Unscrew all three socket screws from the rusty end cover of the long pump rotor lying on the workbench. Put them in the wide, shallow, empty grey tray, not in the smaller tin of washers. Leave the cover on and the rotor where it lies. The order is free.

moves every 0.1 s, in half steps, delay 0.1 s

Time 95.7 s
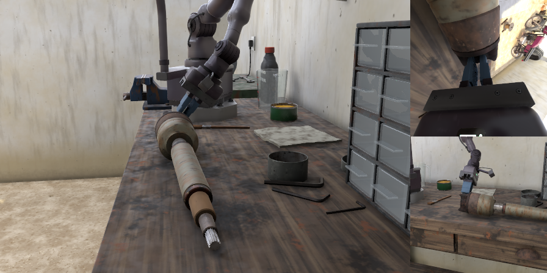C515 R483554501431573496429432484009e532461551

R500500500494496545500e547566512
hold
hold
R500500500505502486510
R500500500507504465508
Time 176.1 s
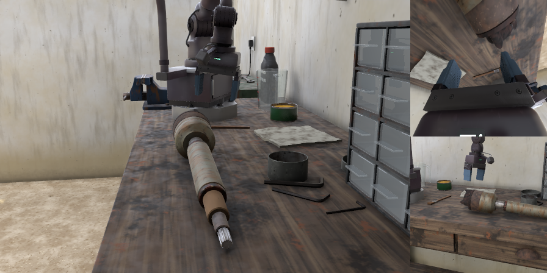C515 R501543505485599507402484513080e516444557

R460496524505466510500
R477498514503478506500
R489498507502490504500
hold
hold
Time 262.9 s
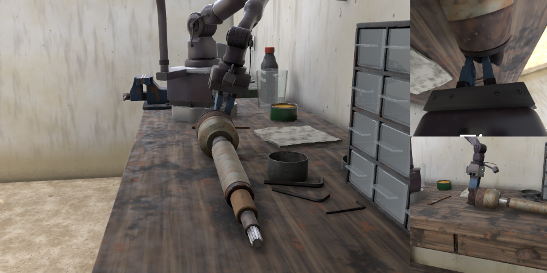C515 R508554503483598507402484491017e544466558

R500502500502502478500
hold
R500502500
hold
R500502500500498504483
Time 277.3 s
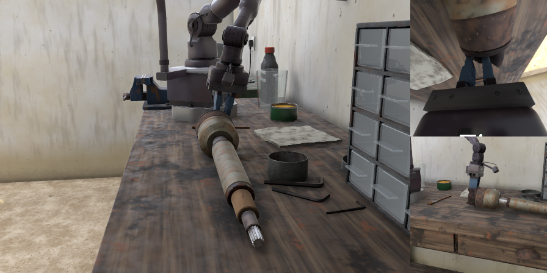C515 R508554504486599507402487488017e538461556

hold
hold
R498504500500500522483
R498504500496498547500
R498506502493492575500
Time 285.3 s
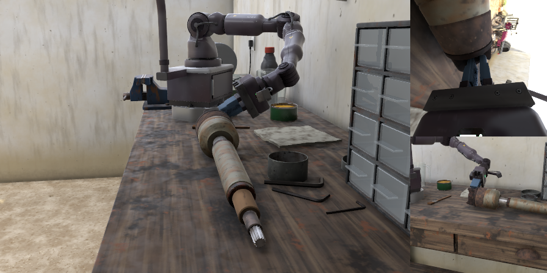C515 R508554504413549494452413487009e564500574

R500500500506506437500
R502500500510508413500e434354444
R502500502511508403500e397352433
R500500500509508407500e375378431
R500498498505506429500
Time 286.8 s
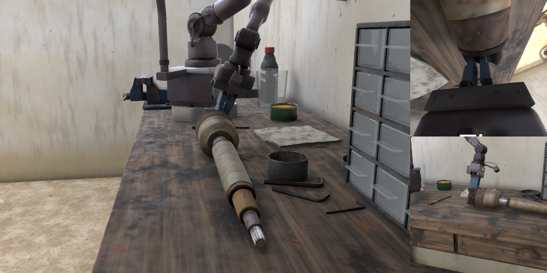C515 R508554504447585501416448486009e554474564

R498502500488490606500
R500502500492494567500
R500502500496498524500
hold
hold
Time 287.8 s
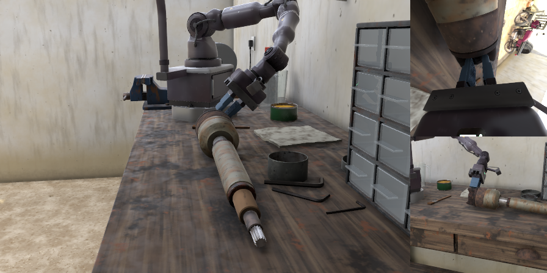C515 R508554504435576499425436486017e560486569

R502498500509508407500e377382433
R502496498505506427500
R500498498504502453500
R500502500502500478500
R500502500
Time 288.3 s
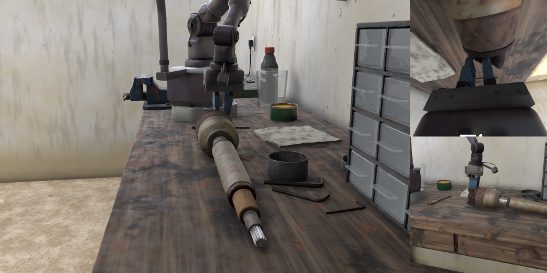C515 R508554504497600507401498488017e532458554

R500502500502500500500
hold
hold
R498504500498498520483
R498504500496496545500
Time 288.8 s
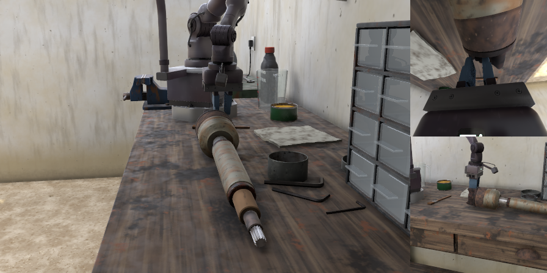C515 R508554504495600508401496488017e532458554

R500506502493494575500
R498504500489492599500
R498502500488490610500e620674579
R498500500488490606500e579686569
R500500500492494567500e532622541
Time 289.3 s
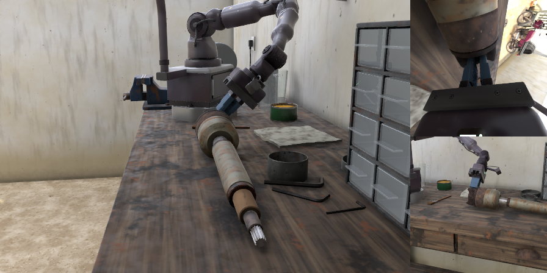C515 R508554504418557496444418486009e563494572

R500500500496498524500
hold
hold
R502500500501500484510
R502500500503502466508
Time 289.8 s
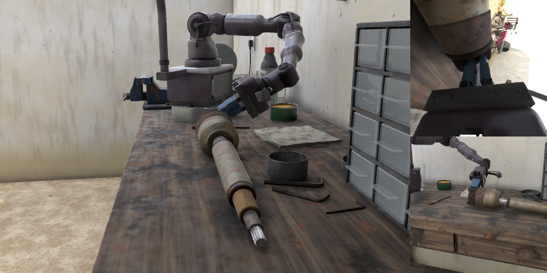C515 R508554504413549494452413487009e564500574

R500500500506506437500
R500500500510508413500
R502500500511508403500
R502500500509508407500e375380433
R502498498505506429500
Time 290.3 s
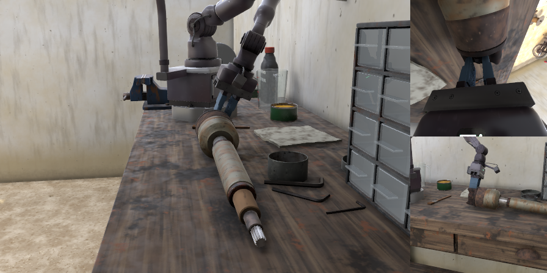C515 R508554504475597506404476487017e542463558

R502498498504504453500
R500500500502502478500
R498502500501500494500
hold
hold
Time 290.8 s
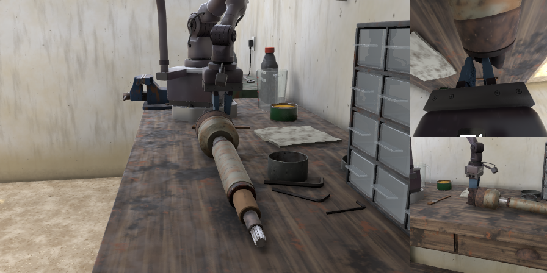C515 R508554503497600508401498488017e532458554

R500504502500498520483
R498504502496496545500
R498506502493494575500
R496504502491492601500e639634571
R498504502490490609500e622676579
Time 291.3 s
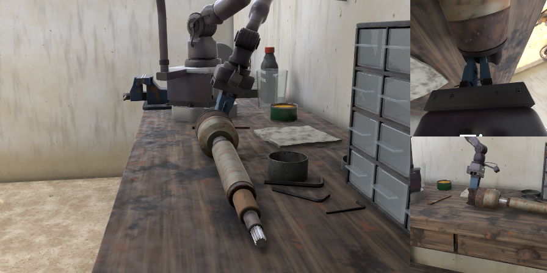C515 R508554504447585502416448486009e554474564

R498502500488490606500
R500500500492492567500
R500502500496496524500
hold
hold
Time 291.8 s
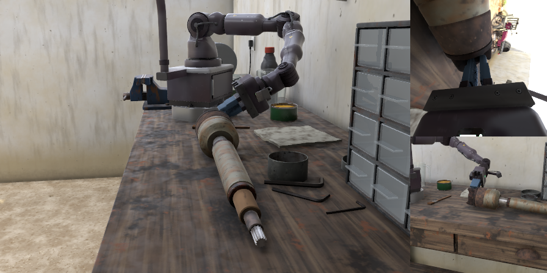C515 R508554504412548494453413487009e564500574

R502502500503500486510
R502500500505502465508
R500498500506506437500
R502498500510508413500
R502500500511508405500e395352433
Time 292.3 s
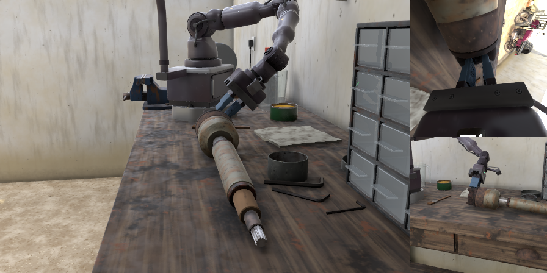C515 R508554504435576500425436486017e560486569

R502500500509508407500e375382435
R502498498505506427500
R500498498504504453500
R500500500502502478500
hold
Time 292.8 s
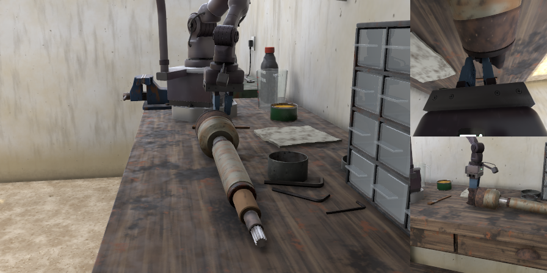C515 R508554503497600508401498488017e532458554

hold
hold
R498504502500498520483
R498504502498496544500
R498504502493494575500
R496502500489492599500e639632571
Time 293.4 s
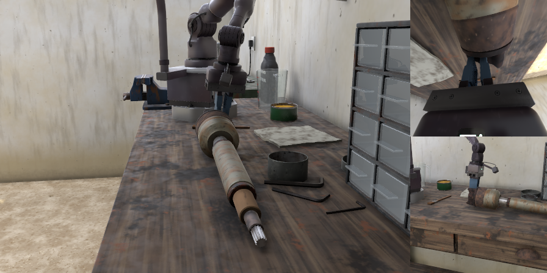C515 R508554504474596506404475487010e546466560

R498502500488490610500
R498500500490490605500
R500500500492494567500
R500500500496496524500
hold
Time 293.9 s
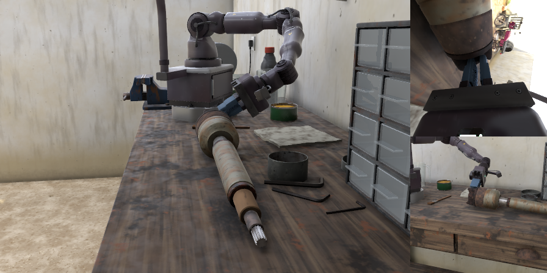C515 R508554504413549494452414487009e564498573

hold
R502500500501502486510
R502500500503504466508
R500500500506504437500
R500500500510506413500e433354444
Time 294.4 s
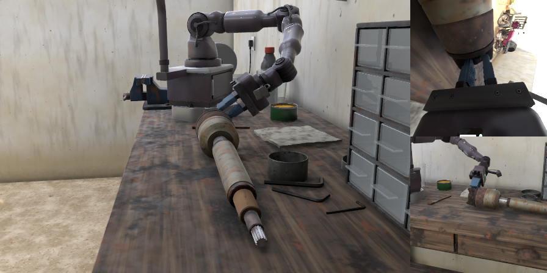C515 R508554504419559496442419486019e563493572

R502500500511508403500e395354431
R502500500509508407500
R502498498505506429500
R500498498504504453500
R500500500504502476500
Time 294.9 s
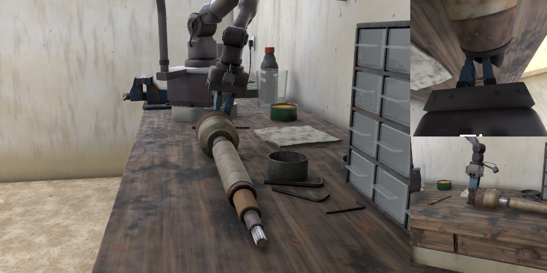C515 R509554504490599507401491488017e533458554

hold
hold
hold
R498504500498498522483
R498504500496496547500
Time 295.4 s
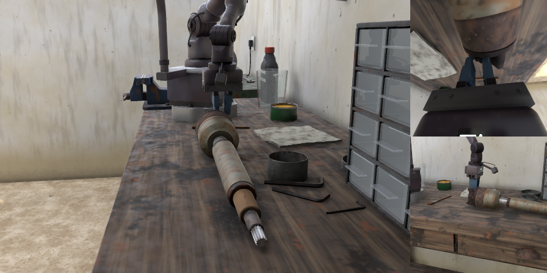C515 R508554504498600508401499488017e531457553

R498506502493494575500
R496504500489492599500e641634571
R498502500488490610500
R498502500490490605500
R500500500492494569500
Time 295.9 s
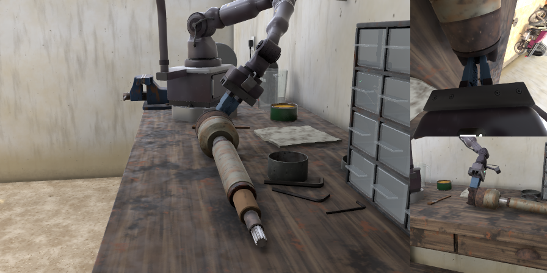C515 R508554504431572498429431486009e559484569

R500502500496496526500
hold
hold
R502502500501502486510
R502500500503502466508
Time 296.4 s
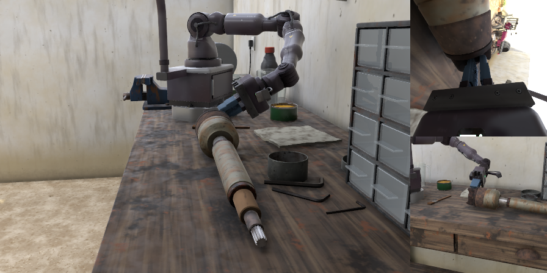C515 R508554504412548494453413487009e564499574

R500500500506504437500
R502498500510508413500e431354444
R502500500511510403500e393354432
R502500500509508407500e371378434
R502496498505504429500e389422452
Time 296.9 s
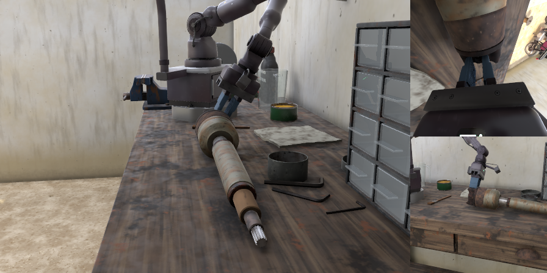C515 R508554504467594505406468487017e541463558

R500498498504502453500e425462469
R500500500502502478500
hold
R500502500502500500500
hold
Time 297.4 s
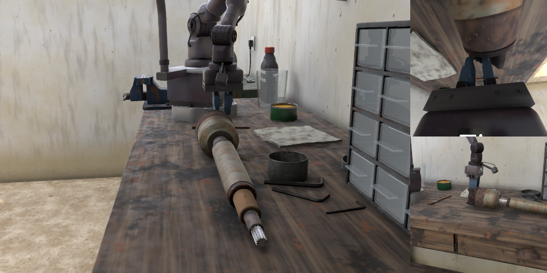C515 R509554504497600508401498488017e531458554

R498502500500500500500
hold
R500502500500500504483
R500504500498498520500
R500504502496496543500
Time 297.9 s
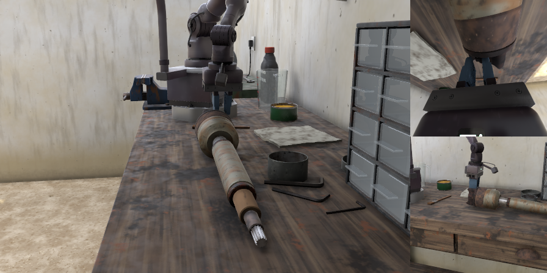C515 R508554504496600508401497488011e532458554

R496506502495494573500
R496504502491492599500
R498504500488490610500e624674577
R498502500488490606500e581684569
R500502500492494567500e534620541
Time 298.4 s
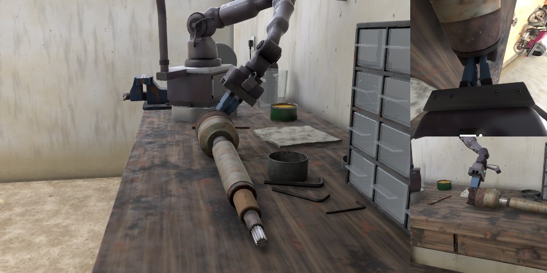C515 R508554504423564497437424486009e563494572

hold
hold
R500502500501500486510
R500502500503502468508
R500500500508506437500
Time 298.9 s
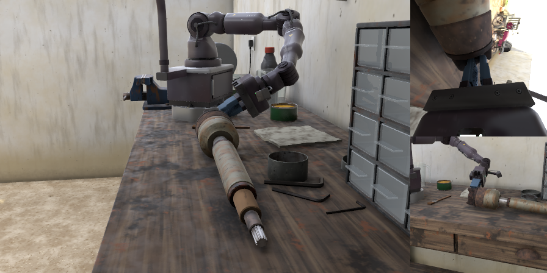C515 R508554504415552494449415487011e563497573

R500498500510508413500
R500500502511508403500
R502500500509508407500e373382435
R502496498505506429500
R502498498504504453500
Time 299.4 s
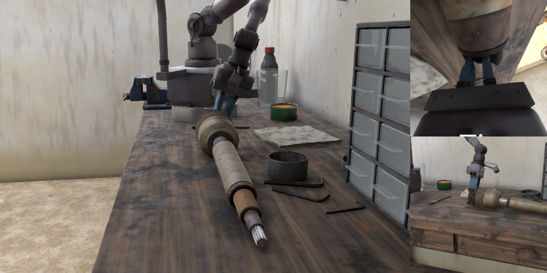C515 R508554504475597506404476487017e541462558

R500500500502502476500
hold
R500502500
hold
R500502500500498504483
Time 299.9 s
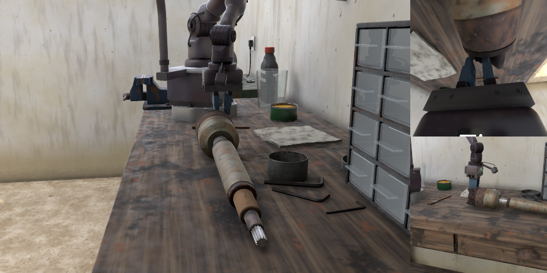C515 R508554504497600508401498489017e531457554

R500504500500498520500
R498504500498496542500
R496506500493494575500
R496506500489492599500e641632571
R498504500488490610500e624674577
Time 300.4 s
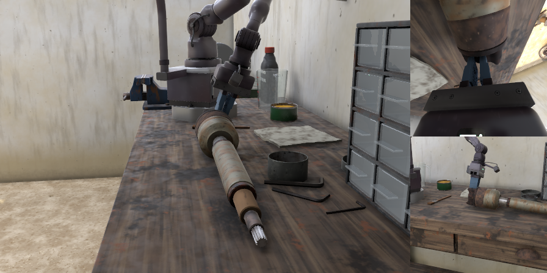C515 R508554504456590503411457486009e545465560

R498502500488490606500e579682567
R500502500492494567500e534620539
hold
R498502498498500502500
hold
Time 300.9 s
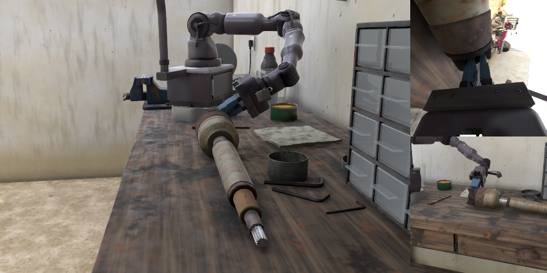C515 R508554504413548494453413487009e564499574

R500502500500500500510
R500502500501500488508
R500500500503502470500
R502498500506506439500
R502498500510508415500
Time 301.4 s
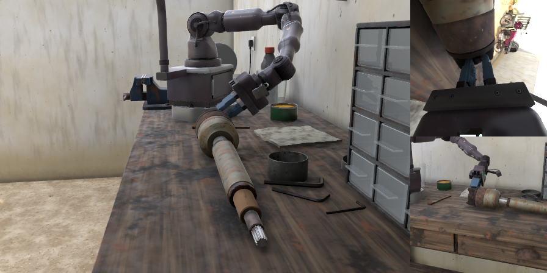C515 R508554504422562497439422486017e563493572

R500500500511508405500
R500500500509508405500e371378434
R502498498505506425500
R502498498504504451500
R500500500504502476500
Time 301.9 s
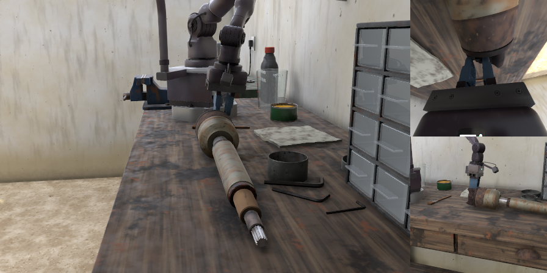C515 R508554504490599507401491487017e536459556

R500502500501500492500
hold
hold
R498504500498498520483
R498504500496496545500
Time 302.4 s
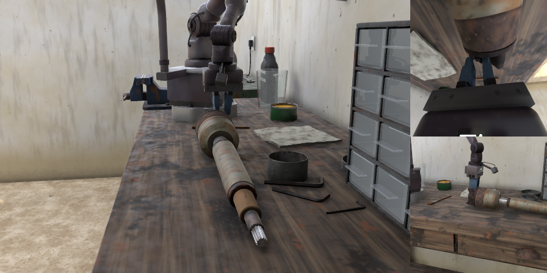C515 R508554504492599507401493488015e533458554

R498504502495494575500
R496502500489492601500e643632571
R498502500488490610500e628674578
R498502500488490606500
R500500500492494569500
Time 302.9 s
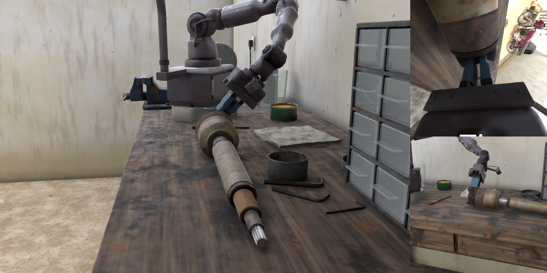C515 R508554504418557495444418486009e563493572

R500500500496498524500
hold
hold
R502500500501500486510
R502500500503502468508
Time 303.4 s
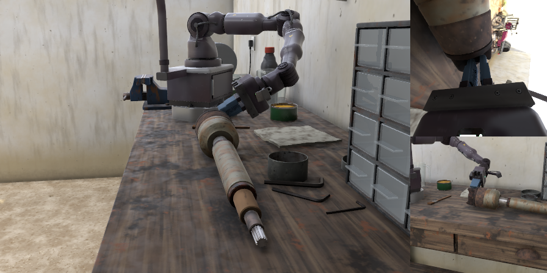C515 R508554504413549494452414487012e564498573

R500500500506506439500
R500500500510508413500
R502500500511510403500
R502500500509508407500e371382434
R502498498505506427500
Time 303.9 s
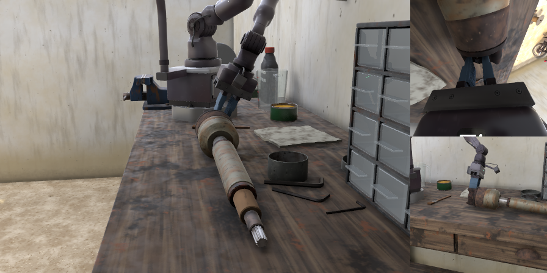C515 R508554504475597506404476487017e541462558

R502498498504504453500
R500500500504500478500
R500502500501500494500
R500502500500500500500
hold
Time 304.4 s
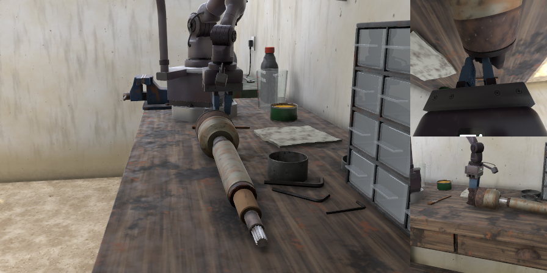C515 R509554504497600508401498488017e530457553

R498502500500500504483
R498504500498498520500
R498504502496496543500
R498506502495494573500
R498504502491492599500e641632569
R498504500488490610500e628674578
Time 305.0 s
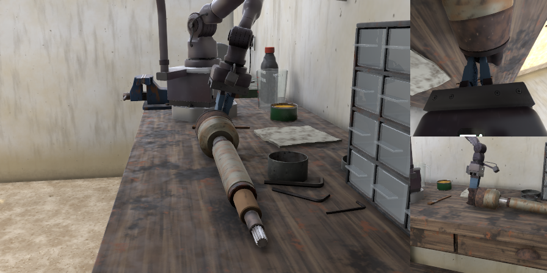C515 R508554504457590503411457486009e553473564

R498502500488490606500e583682569
R500502500492492567500e534620541
R500502500498496524500
hold
R500502500500500500500
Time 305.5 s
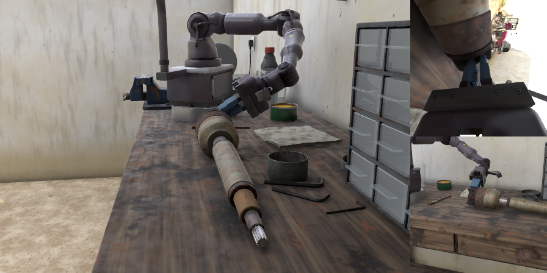C515 R508554504412548494453413487009e564499573

hold
R500502500500500498510
R500502500501500486508
R502500500503502470500
R502498500507504441500
R502498500510508415500
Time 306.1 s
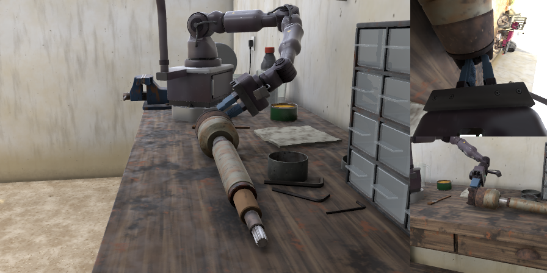C515 R508554504419558495443419486017e563493572

R500500502511510405500
R500500500509508405500e371378434
R502498498507506425500e387422450
R502498498504502451500e421460467
R500500500502500476500
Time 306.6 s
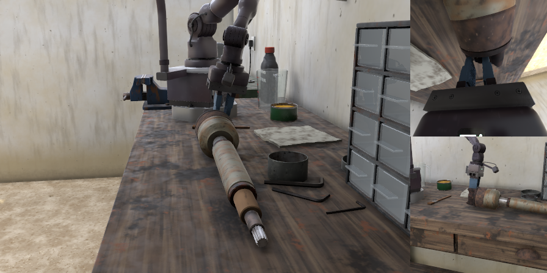C515 R508554504486599507402487488017e536459555

R500502500501500492500
R500502500
hold
R498502500500500504483
R498504500500500518500
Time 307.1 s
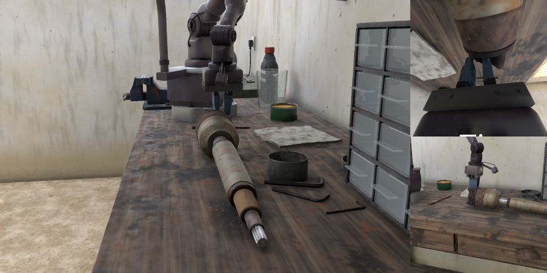C515 R508554504497600508401498488017e531457554

R500504502498498538500
R498506502493494571500
R496504502491492599500
R496504500488490610500e630670576
R498502500488490606500e589686570
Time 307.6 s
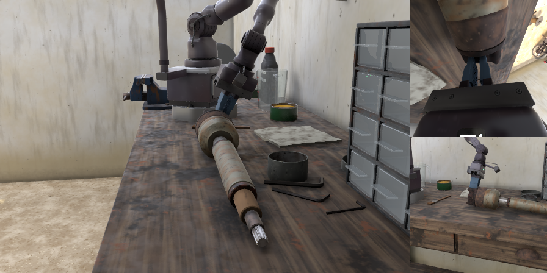C515 R508554504440580500421441485009e559482568

R500502500493494571500
R500502500497498528500
hold
hold
R502502500501500484510
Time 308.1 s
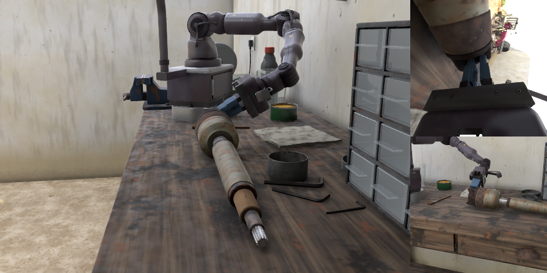C515 R508554504412548494453413487009e563498573

R502502500503502466508
R500498500506506437500
R502500502510508413500
R502500500511508403500
R500500500509508407500e369382434
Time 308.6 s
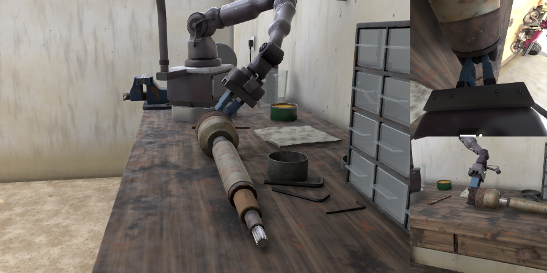C515 R508554504450587502414451485017e548467561

R502496498505506429500
R502498498504504453500
R500500500504502476500
hold
hold
